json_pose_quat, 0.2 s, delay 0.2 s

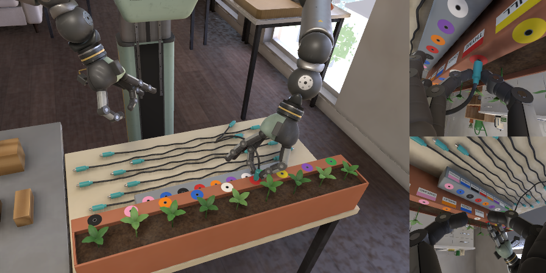R 490 -188 219, 36 35 -87, -71 71 -1, 25, tips 0 -22 128, 23 103 129, 0 20 130, -23 101 130. L 706 86 143, 25 -49 -84, 82 57 -8, 6, tips 0 12 144, 23 -78 145, 0 -13 146, -23 -78 145. Base. Camera 1162 -278 711, -70 32 -64, 36 93 7
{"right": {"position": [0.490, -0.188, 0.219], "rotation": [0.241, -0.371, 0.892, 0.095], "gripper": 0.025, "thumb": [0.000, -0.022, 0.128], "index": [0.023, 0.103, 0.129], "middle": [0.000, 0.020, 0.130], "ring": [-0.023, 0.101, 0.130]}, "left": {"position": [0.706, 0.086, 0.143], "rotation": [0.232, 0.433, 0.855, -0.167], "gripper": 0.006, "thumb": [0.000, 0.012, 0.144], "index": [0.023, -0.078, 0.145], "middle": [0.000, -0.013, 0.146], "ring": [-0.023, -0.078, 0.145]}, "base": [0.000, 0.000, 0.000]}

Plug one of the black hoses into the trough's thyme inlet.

{"right": {"thumb": [0.000, -0.022, 0.129], "index": [0.023, 0.103, 0.128], "middle": [0.000, 0.021, 0.130], "ring": [-0.023, 0.103, 0.130]}, "left": {"position": [0.706, 0.086, 0.133], "rotation": [0.229, 0.433, 0.856, -0.166], "gripper": 0.000, "thumb": [0.000, -0.017, 0.127], "middle": [0.000, 0.029, 0.117]}}
